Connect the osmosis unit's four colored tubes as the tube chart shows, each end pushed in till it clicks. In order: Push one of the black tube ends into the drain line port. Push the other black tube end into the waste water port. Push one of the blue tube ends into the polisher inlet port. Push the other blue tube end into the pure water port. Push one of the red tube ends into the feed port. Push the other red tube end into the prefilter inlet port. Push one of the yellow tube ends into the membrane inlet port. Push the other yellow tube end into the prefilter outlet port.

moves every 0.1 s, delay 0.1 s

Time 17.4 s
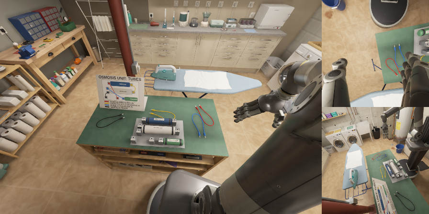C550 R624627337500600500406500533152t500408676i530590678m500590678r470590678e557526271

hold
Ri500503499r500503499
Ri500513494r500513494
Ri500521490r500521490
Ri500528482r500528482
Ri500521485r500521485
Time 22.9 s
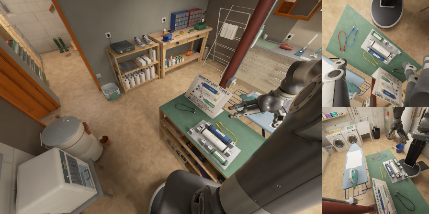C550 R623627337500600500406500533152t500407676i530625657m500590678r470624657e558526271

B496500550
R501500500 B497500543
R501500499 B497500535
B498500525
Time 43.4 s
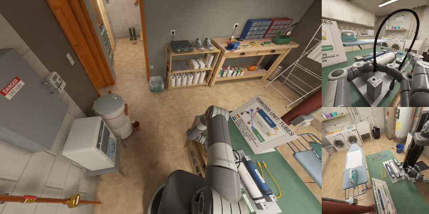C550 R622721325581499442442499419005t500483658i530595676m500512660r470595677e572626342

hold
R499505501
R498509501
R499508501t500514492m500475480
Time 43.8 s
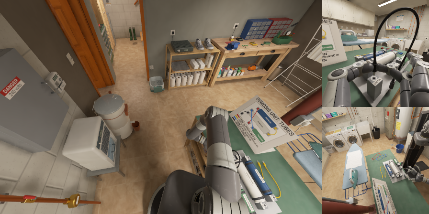C550 R622722325581499442442499419005t500483658i530595676m500512660r470595677e572626342

R500505500
R500504500e502505499
R500504500e502505499
R500504500e502504499
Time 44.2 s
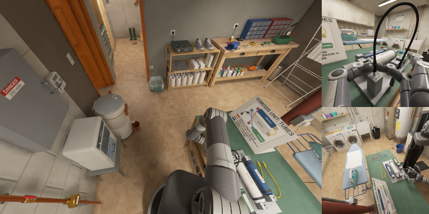C550 R621725326581499442442499419005t500483658i530595676m500512660r470595677e572630341

R500504500
R500503500
hold
hold
R500504500
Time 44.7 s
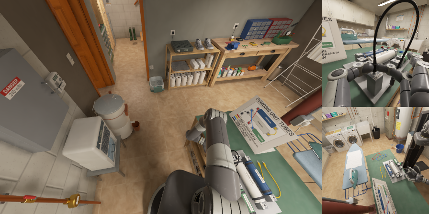C550 R622726325582499442442499418005t500483658i530595676m500512660r470595677e572631341

R500507500
R500508501
R499508501
R499509500
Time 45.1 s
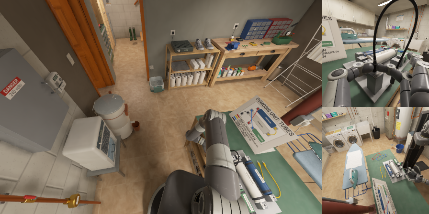C549 R622728326582499442442499418005t500483658i530595676m500512660r470595677e572633341

R500509500
Rt500515491m500476483
hold
hold
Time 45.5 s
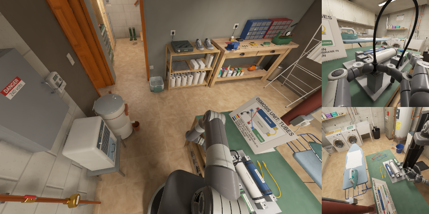C549 R622729326582499442442499418005t500483658i530595676m500512660r470595677e572635341

hold
hold
R499503500t500508495m500487492
R498501501t500499500m500499500
R494500504t500498500m500501500
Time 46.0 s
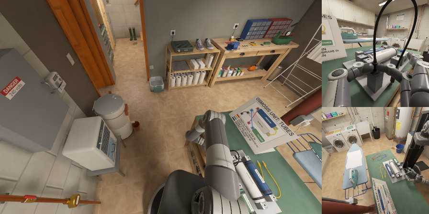C549 R622729326582499442442499418005t500483658i530595676m500512660r470595677e572634341

R488499506500499500500t500497500m500503500
R483497506501496501500t500496500m500504500e491493503
R481496503502494503500t500492500i500514493m500510500r500513493e494487503
R483496497502491505500t500494500i500517491r500520488e496482503
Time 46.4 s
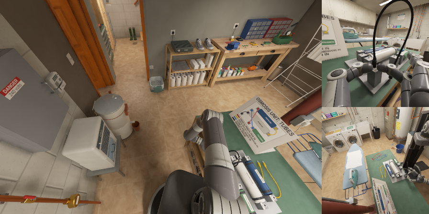C550 R617728327583500444444500417010t500481658i530595676m500514661r470595677e569633342

R485498492502489506500i500517490r500521487e499481502
R488500487502487506500i500516489r500516489e501483501
R490503484503486507500i500514489r500512491e503487500
R493506482502485508500i500511491r500508493
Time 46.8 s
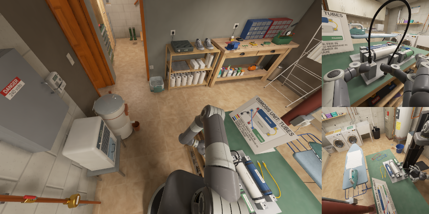C550 R610728325591509459459498409023t500476658i530613666m500522661r470616664e568625343

R495509481502485508500
R497511481501486508500
R499511482500487508500i500502499e507504498
R500512483500488507500r500501499e508506498
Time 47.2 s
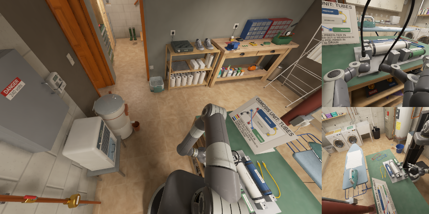C550 R608733317596522481481498402024t500475658i530624657m500523661r470623658e569623343

R501511485500490506500e506508498
R501510487500492505500e505508498
R501509489500493504500
R501505494500496503500
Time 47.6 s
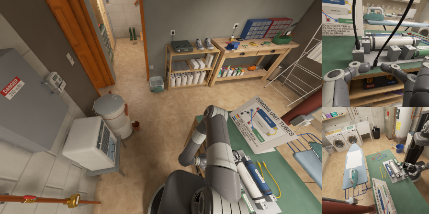C550 R608737311595530497497497400024t500475658i530625657m500523661r470624657e571626342

hold
hold
R506502500499500502500
R513504500499500504500
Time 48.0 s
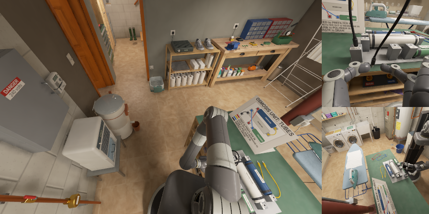C550 R608739310595533500501497400024t500475658i530625657m500523661r470624657e572627342

R516505500500500504500
R515505501e519498494
R512504500500500501500e516501494
R509503500
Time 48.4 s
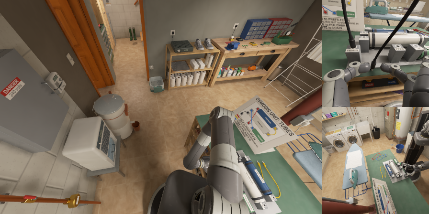C550 R614741310593537500501496400024t500475658i530625657m500523661r470624657e580626339

R505502500
hold
hold
Rt500504500m500495499
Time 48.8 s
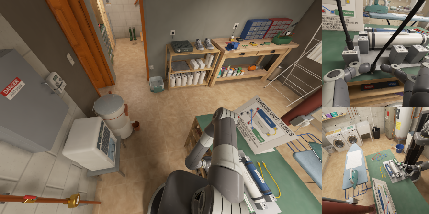C550 R617742310593537500501496400024t500475658i530625657m500523661r470624657e582627338

Rt500505500m500494499
hold
Rt500504500m500495500
Rt500503500m500495500
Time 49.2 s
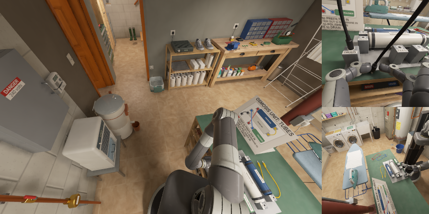C550 R617742310593537500501496400016t500479658i530625657m500518660r470624657e582626338

Rt500503500
Rt500499500m500499500
Rt500504497i500498502m500491495r500497503
Rt500510493i500494505m500482489r500495505
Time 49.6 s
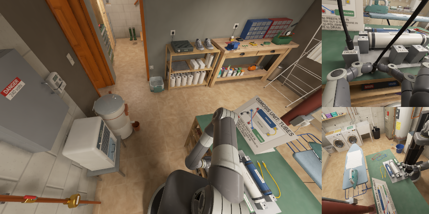C550 R617742310593537500501496400011t500480658i530625657m500515660r470624657e582626338

Rt500515490i500491508m500476484r500493506
Ri500491507m500479486r500492506
Rt500516492i500492506m500478487r500492506
Ri500492506r500492506
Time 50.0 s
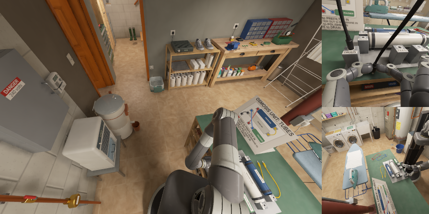C550 R617742310593537500501496400006t500481657i530619662m500511658r470619662e582626338

Ri500492505r500492505
Ri500492505r500492505
R500498500i500494504m500477486r500492505
R499491500i500493504r500492505
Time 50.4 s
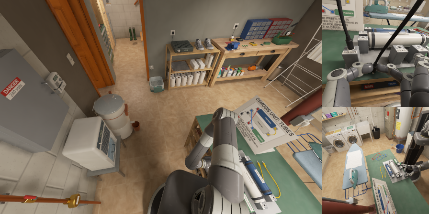C550 R617742310593537500501496400006t500482657i530607670m500512659r470611667e582626338

R498483500501498500500t500515491r500492505
R498474498500496500500i500497502r500492505e498478502
R501468496499494499500i500497501r500493504
R508467491497493498500e497477500
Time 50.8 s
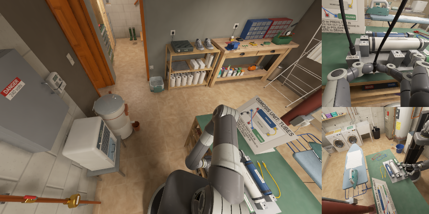C550 R616735309593538503504496400005t500483657i530601674m500511659r470602673e582620339

R515470485495492497500i500499500e501484498
R524475480493492496500i500497501e508490496
R531482479492492496500e514497494
R535491486493490499500e525496489
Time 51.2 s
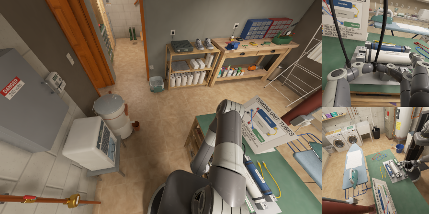C550 R623721304593535511516489402005t500483657i530599674m500512659r470598675e583611338

R535497495495488503500i500497501r500499500e531491484
R532501503496487506500e532486480
R529503508496486507500
R524503511497484507500r500498501
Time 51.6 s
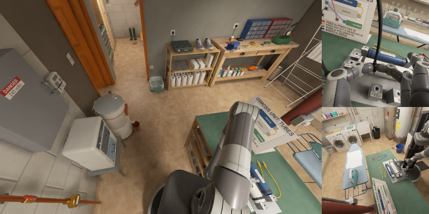C550 R637719301589539524533481408006t500483657i530595676m500512659r470596676e595607331

R520502512498483508500
R515500511497483507500
R511499511497483506500
R508499510497482505500
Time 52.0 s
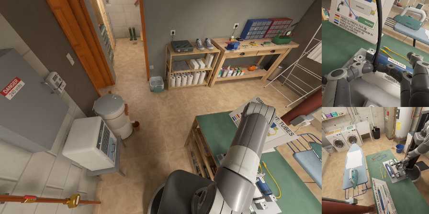C549 R646720307576549542557482420006t500483657i530594676m500512659r470595677e602600325

R505498509498482504500
R503496508499482503500e503498498
R501495508499482502500e501501500
R499496508499481502500e502502500
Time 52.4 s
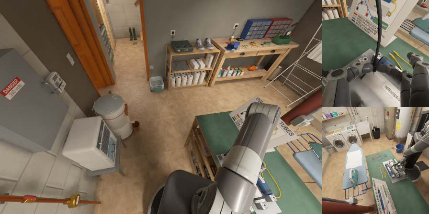C549 R649720311559555559577483438006t500483657i530594676m500512659r470595677e604598323

R499496507499482501500e504502498
R498495505500482501500e506504496
R497494505501481501500e507505496
R497494505501482500500
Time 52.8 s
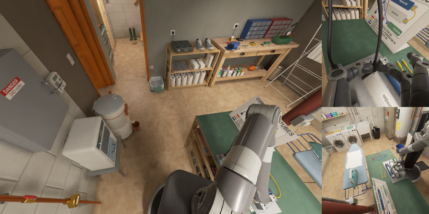C550 R648718314540557572591484462006t500483657i530594676m500512659r470595677e606600322

R497494506501482500500
R496495505502482501500
R496495504502482501500e508507495
R496495504503482500500e507508496
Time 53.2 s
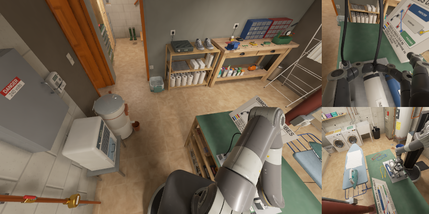C550 R645715317518556581598485489006t500483657i530594676m500512659r470595677e609601320

R496495505503482501500
R496496505503482501500
R497496504504482501500
R497496504504482502500
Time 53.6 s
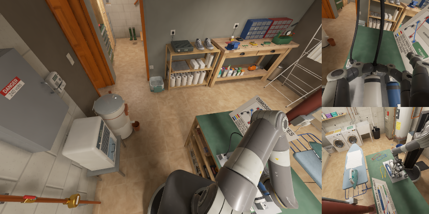C550 R643713319494552585598486516006t500483657i530594676m500512659r470594677e612604318

R497496504504482503500e509509493
R497497504505483503500
R497498504505483503500
R497499504505483503500
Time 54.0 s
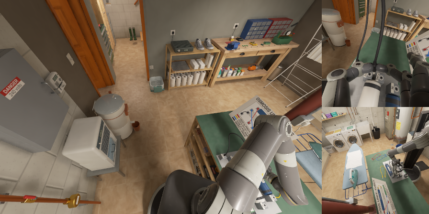C550 R641711321469546583590487541006t500483657i530594676m500512659r470595677e617608314

R497500503505484504500
R497501503504485504500
R497503503503487503500e510509489
R498509502502489503500
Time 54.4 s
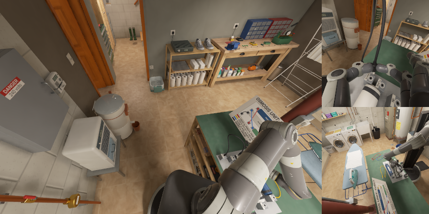C550 R639711322446538575578488562006t500483657i530594676m500512659r470594677e622612309

R498515502502491502500
R499519501501495501500
R500519501
R500511500500500500500
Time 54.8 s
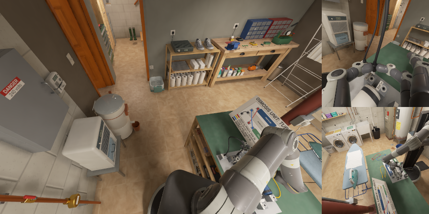C550 R638717323435534568569489571006t500483657i530594676m500512659r470594677e625619305

hold
R500500500
hold
hold
